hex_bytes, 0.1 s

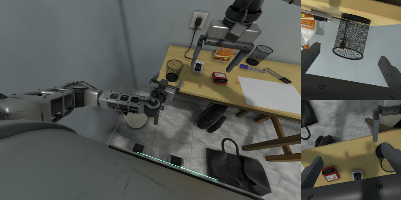R 214 228 298, 0 100 0, -96 0 29, 110. L 94 368 372, 42 16 89, -91 0 42, 110. Camera 1162, 0 84 55, 100 0 0

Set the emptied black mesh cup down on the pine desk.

8008008008008008000007B97FD778800800800001
